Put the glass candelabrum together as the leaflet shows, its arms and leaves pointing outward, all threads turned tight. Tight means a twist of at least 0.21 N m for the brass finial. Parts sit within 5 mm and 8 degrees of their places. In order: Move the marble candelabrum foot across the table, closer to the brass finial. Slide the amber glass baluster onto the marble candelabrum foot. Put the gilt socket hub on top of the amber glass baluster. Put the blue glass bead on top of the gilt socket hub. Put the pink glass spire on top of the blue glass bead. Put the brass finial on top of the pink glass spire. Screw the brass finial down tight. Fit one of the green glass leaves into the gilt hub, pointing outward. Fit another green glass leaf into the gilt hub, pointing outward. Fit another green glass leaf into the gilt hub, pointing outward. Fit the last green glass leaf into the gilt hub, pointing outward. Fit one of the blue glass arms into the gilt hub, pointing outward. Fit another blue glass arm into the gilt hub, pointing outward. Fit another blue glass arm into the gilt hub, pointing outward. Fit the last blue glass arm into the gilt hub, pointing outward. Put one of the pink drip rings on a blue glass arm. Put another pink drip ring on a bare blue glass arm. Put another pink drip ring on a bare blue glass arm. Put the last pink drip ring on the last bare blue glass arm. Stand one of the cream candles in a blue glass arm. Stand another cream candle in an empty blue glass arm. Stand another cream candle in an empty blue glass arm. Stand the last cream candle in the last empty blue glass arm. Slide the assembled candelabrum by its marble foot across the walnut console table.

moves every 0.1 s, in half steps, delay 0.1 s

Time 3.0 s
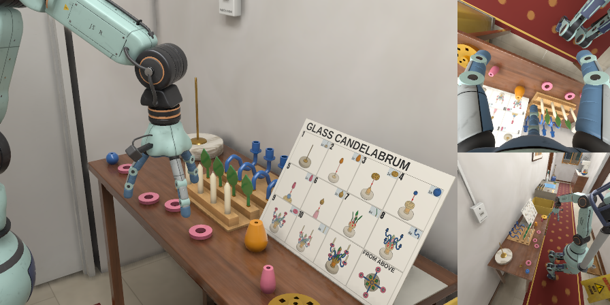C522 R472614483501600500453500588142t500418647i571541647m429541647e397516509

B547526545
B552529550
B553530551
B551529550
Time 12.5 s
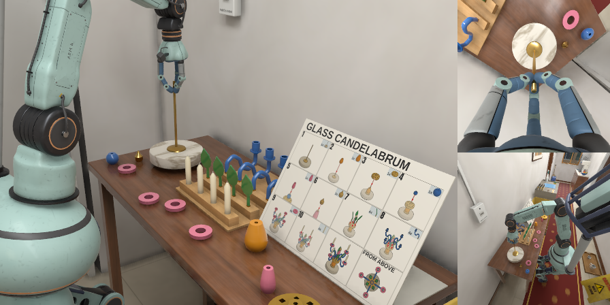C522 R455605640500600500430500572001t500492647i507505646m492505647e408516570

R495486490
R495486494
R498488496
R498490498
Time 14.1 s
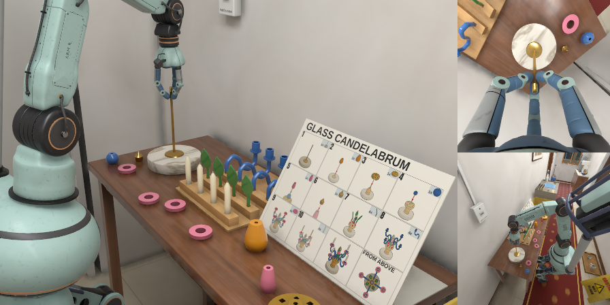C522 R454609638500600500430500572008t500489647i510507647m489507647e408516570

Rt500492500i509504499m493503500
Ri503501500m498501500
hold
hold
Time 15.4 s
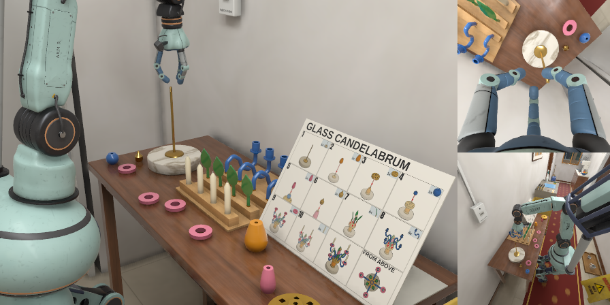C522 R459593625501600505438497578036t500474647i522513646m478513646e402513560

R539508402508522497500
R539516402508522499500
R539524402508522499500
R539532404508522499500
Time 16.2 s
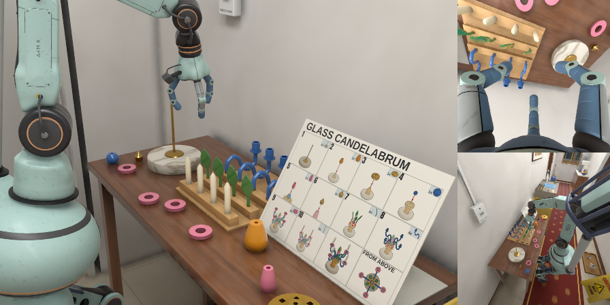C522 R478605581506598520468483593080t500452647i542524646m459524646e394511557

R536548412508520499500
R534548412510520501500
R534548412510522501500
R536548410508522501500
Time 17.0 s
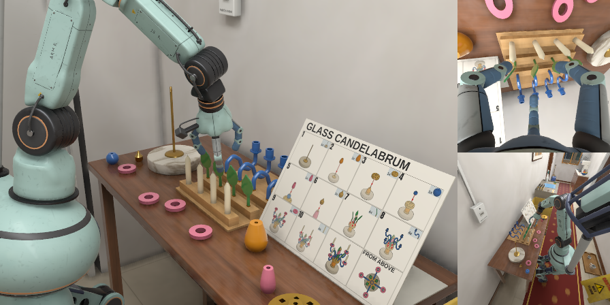C522 R494625543511594533499467594080t500452647i542524646m459524646e422517551

R536546412510520503500
R536548412510520503500
R536548412510520503500
R536546412510520503500
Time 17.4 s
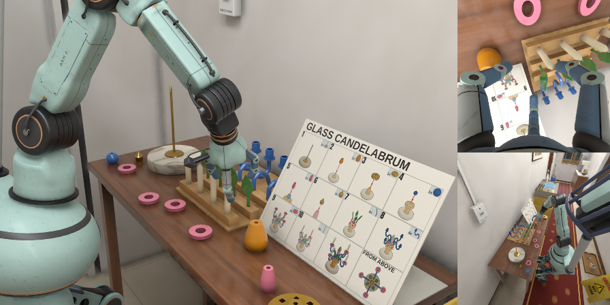C522 R501634526513591539512460591080t500452647i542524646m459524646e434523541

R534546412511520505500
R534544416511518505500
R528536435508514503500
R518524456504510502500
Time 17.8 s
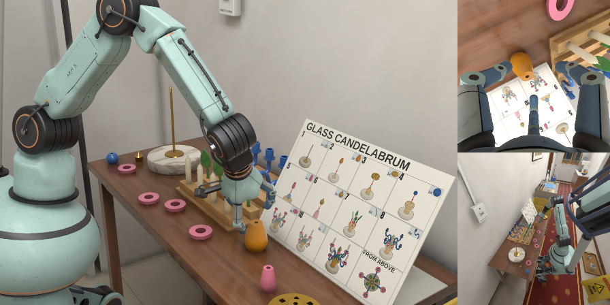C522 R509644508515588545525453585080t500452647i542524646m459524646e446534526

R510512477502506502500
R503506490500504500500
R502502496
hold
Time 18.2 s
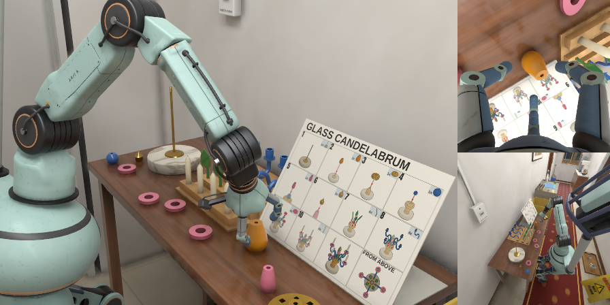C522 R511646504516588545529452583080t500452647i542524646m459524646e449538520

hold
hold
R503520510
R506542518
R508554523
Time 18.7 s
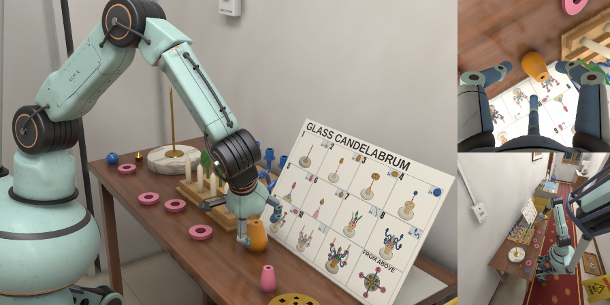C522 R512651505516588545529452583080t500452647i542524646m459524646e451540521

R508554525t500505500i496498500m504497500
R506544524
R505530516t500505500i496498500m504498500
R503516508t500505500i496498500m504498500
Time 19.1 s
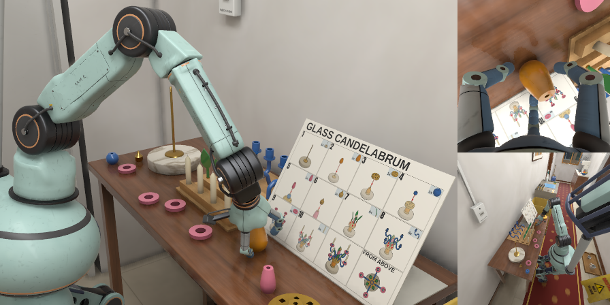C522 R513660510516588545529452583073t500456647i539522646m461522646e454544521

Rt500505500i496498500m504498500
R500504502t500505500i496498500m504498500
Rt500505500i496498500m504498500
Rt500505500i496498500m504498500
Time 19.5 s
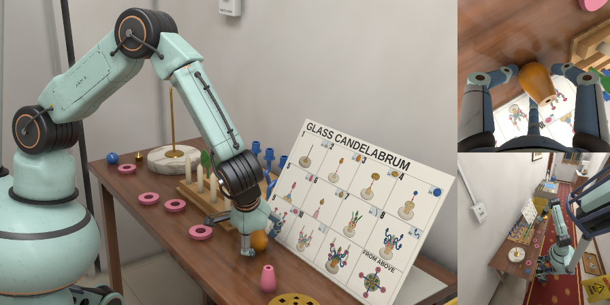C522 R513661510516588545529452583061t500464646i534520646m466520647e455545521

Rt500504500i496497500m504498500
R500500500t500504500i496497500m504497500
Rt500499500i496497500m504497500
Rt500499500i496498500m504498500
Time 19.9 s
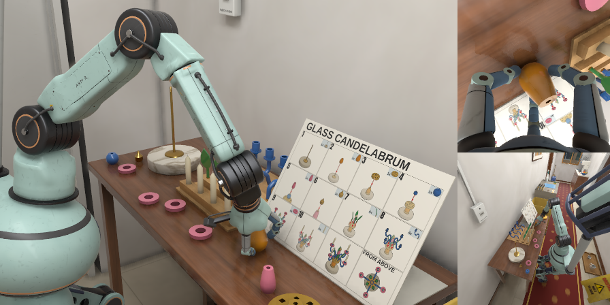C522 R513661510516588545529452583053t500466647i530517647m470517647e455545521

Rt500503499i498499499m502499499
R500502500t500507498i494497498m507496498
Rt500508498i491495497m509495497
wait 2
R500476502
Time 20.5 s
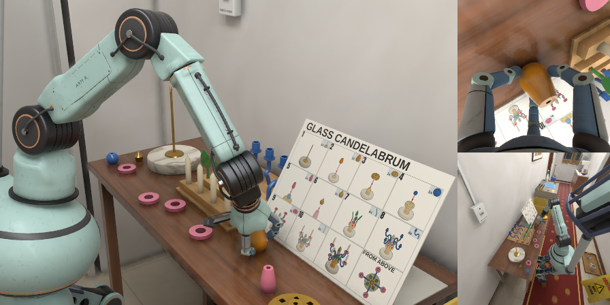C522 R513661510516588545529452583050t500468646i529517646m471517646e456545521

R498450504500498500500i492496498
R486432521498494500500
R471424539498488500500
R461422554498484500500
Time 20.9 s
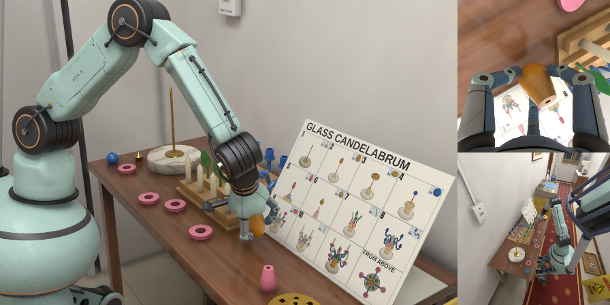C522 R511651514515588545526453584050t500468646i529516646m471516646e451539524

R455426560496482500500
R454428565496480502500
R454426565498480502500
R454426565498480502500
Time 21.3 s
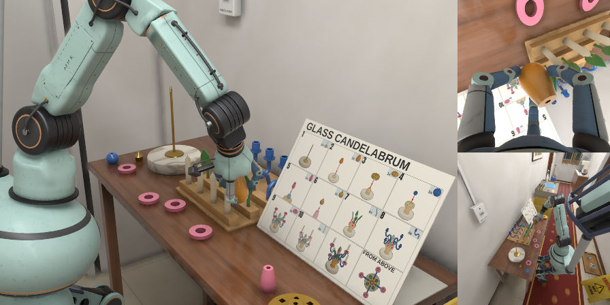C522 R501635527509590543515456588050t500468646i529516646m471516646e440527536

R454426563498480500500
R454428565500480500500i492497498m509497498
R454426565500480502500
R454426565498480502500
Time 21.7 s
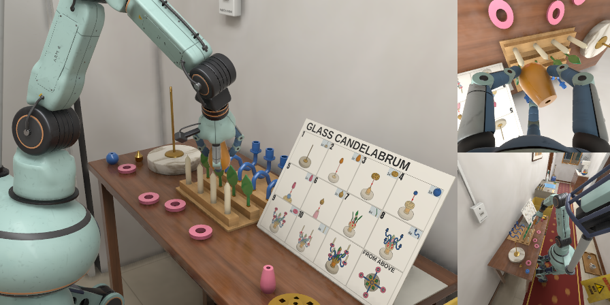C522 R490617542502590543501457590050t500468646i529516646m471517646e421517549

R454426565498478502500
R454428565500478502500
R454428567502480502500
R457432572502480502500
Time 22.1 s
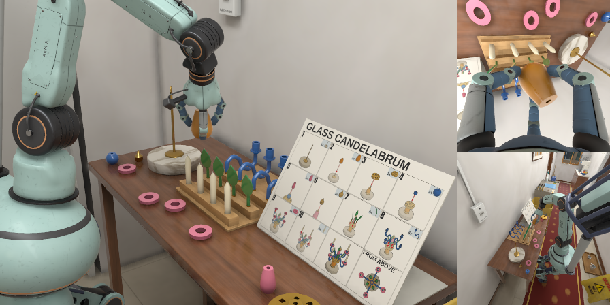C522 R479601556495591541487459590050t500468646i529516646m471517647e405513557

R457440578500478502500
R460450586502478502500
R464460592502478502500i491498497
R469470597502478502500
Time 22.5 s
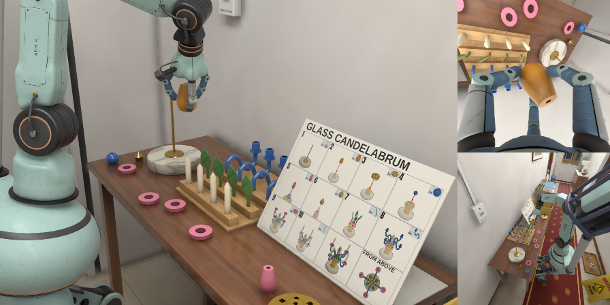C522 R470591574488591539474459587050t500468646i529517646m471517647e394511559

R471480601504478502500
R475490603504480504500
R478494607504480502500
R480498606504480502500
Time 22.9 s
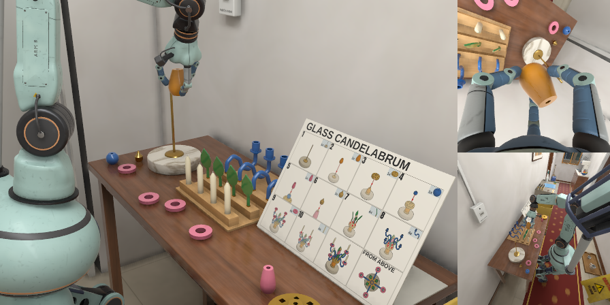C522 R464588593481591538463458583050t500468646i529517646m471517647e392511557

R480498608506480501500
R480498608506482501500
R480498604506482501500
R480500604506482503500
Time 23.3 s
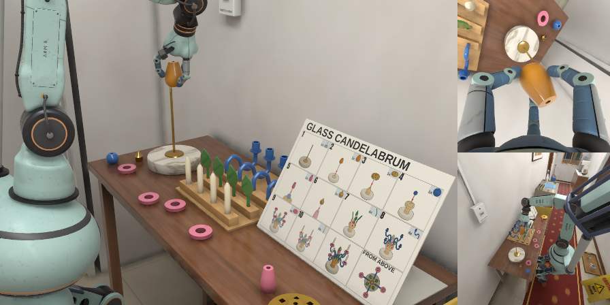C522 R459588616475590537451456575050t500468646i529517646m471517647e397511557

R481500598506482503500
R485500578506486501500
R489498553504492500500
R493498531504496502500
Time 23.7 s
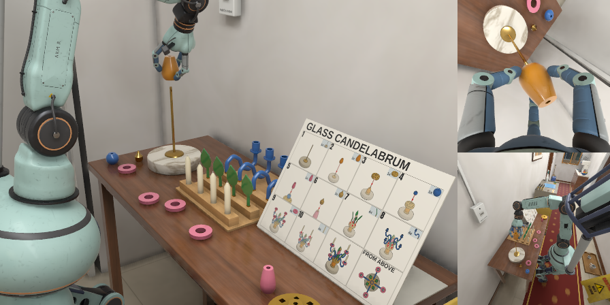C522 R454588636470588536443453568050t500468646i529517646m471517647e405514563

R497498514502498502500
hold
R502500500502500500500
Ri492497498m510497497
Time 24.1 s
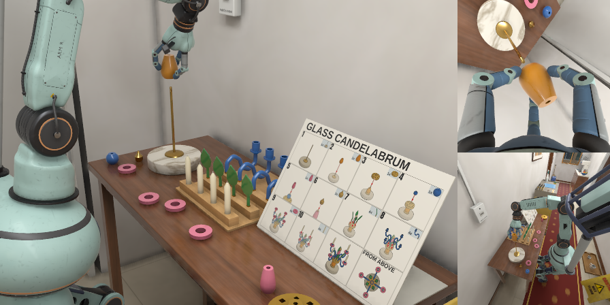C522 R454588638469588536443452567050t500468646i529517646m471517647e406514563

R500498500
hold
hold
hold
R500512500498500498500
